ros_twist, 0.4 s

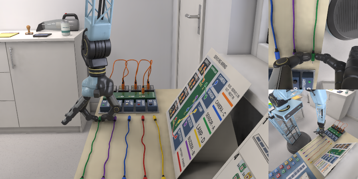R 525 101 3, -2 0 -100, -95 31 2, 8, tips 0 -17 157, 30 122 159, 0 14 160, -30 122 159. Base. Camera 339 -862 463, 30 89 -33, 95 -33 -2

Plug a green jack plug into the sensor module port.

twist: {linear: {x: 0.000, y: 0.000, z: 0.000}, angular: {x: 0.00, y: 0.00, z: 0.00}}
gripper: {position: 0.000}
thumb: {thumb_x: 0.000, thumb_y: 0.019, thumb_z: -0.015}
index: {index_x: 0.000, index_y: -0.014, index_z: 0.011}
middle: {middle_x: 0.000, middle_y: -0.038, middle_z: -0.027}
ring: {ring_x: 0.000, ring_y: -0.014, ring_z: 0.013}
cmd_vel: {linear: {x: 0.000, y: 0.000}, angular: {z: 0.000}}
